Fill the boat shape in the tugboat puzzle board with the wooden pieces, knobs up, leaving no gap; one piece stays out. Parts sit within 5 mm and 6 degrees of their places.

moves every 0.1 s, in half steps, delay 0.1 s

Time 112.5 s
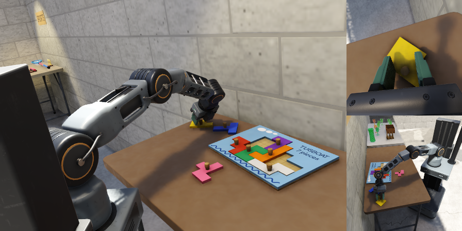C520 R512624551470574560589499546038e479556458

hold
hold
hold
hold
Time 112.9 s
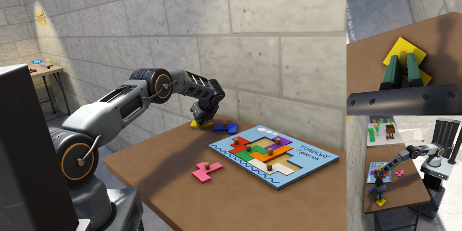C520 R512624551470574560589499546014e479556458

hold
hold
R500482500
R499464498500502500500
R504452494500510500500
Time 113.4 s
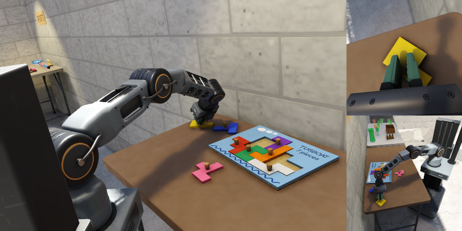C520 R512622551470574560589499545013e479553457

R509452489500520500500
R517458482500530500500
R523468473500536500500
R527482468500538500500
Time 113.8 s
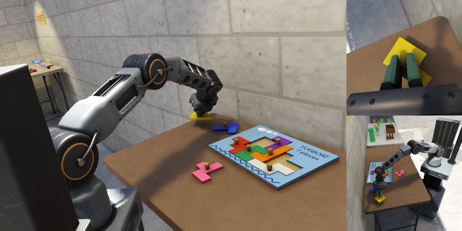C520 R514614548478574563594499533013e477543455

R528488465500540500500
R530494463502540499500
R530498463502540499500
R530500463502538499500
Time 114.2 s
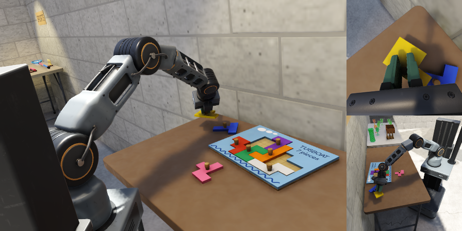C520 R521611541497574567600499505013e475532450

R530500463502538499500
R529500461502540499500
R529500461504540499500
R529500461504540499500
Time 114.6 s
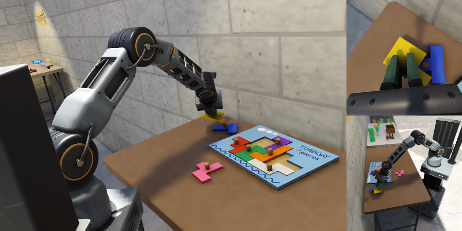C520 R528611532519572566596499473013e473525445

R529502461502540499500
R529500461502540499500
R529500461502540499500
R528500459500540500500
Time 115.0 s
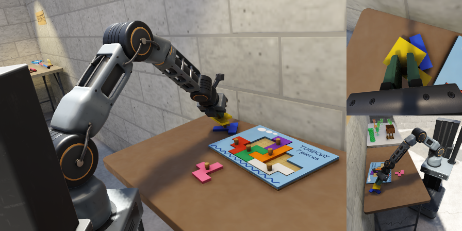C520 R534611524538571559584500446013e472522443

R528502459500538500500
R529500461500540500500
R529500461498540501500
R526500459498540501500
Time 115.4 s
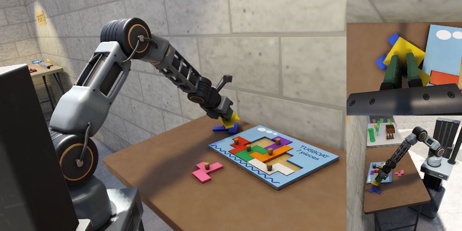C520 R540611517552571548568500427013e471521442

R526500459498540501500
R528498459499540503500
R529500461499540503500
R529500461499538503500
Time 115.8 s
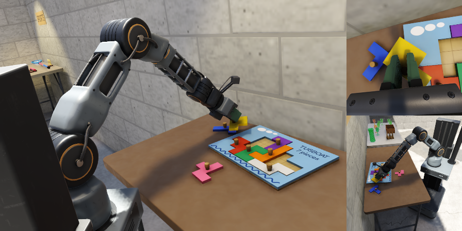C520 R546611508562572530544500410013e471521442

R528500459499540503500
R528500457499540503500
R528500457499540503500
R528500457499540503500
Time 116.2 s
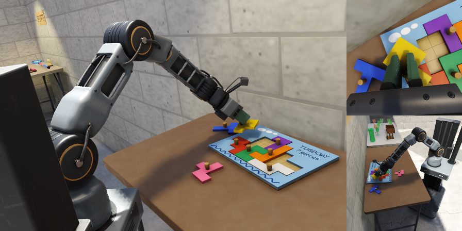C520 R552611499567574511517499401013e473522443

R526498459500540500500
R523500463500540500500
R520502466500538500500
R516506471500538500500
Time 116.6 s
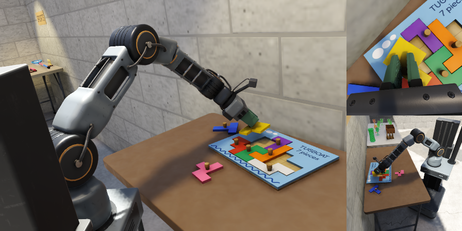C520 R557611491566574491488499401013e476526443

R511508477500534500500
R506518487500524500500
R504528492499514498500
R503532497
